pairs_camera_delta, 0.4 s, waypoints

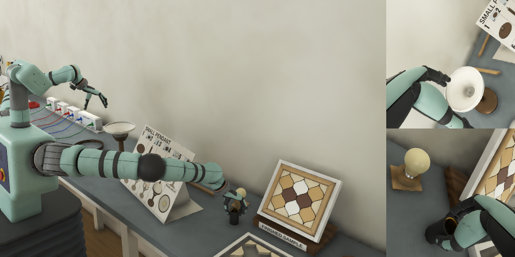R 160 328 1411, 0 94 35, 100 -3 7, 32, tips 13 19 104, 18 62 105, 3 63 105. L -489 -109 1806, 0 94 35, -95 12 -30, 81, tips 13 11 103, 18 -89 104, 3 -90 105. Base. Camera 845, 0 -94 -35

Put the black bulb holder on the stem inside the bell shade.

R: position x=+0 y=-17 z=-6 rotation rx=-0.5 ry=+0.0 rz=+0.1 grip=-17 thumb thumb_x=+3 thumb_y=+33 thumb_z=-13 index index_x=-1 index_y=-25 index_z=-8 middle middle_x=+1 middle_y=-16 middle_z=-5 | L: position x=+0 y=+0 z=+0 thumb thumb_x=+0 thumb_y=+0 thumb_z=+0 index index_x=+0 index_y=+0 index_z=+0 middle middle_x=+0 middle_y=+0 middle_z=+0 | base forward=+0 left=+0 turn_left=+0.0
